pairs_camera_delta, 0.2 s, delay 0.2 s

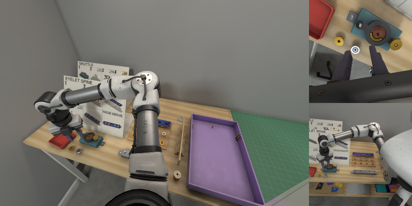R -384 167 569, -1 75 66, 91 -27 32, 34. Base. Camera 592, 0 -76 -65

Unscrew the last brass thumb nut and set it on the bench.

position x=+67 y=-5 z=+21 rotation rx=-0.4 ry=+41.4 rz=+35.9 | base forward=+0 left=+0 turn_left=+0.0
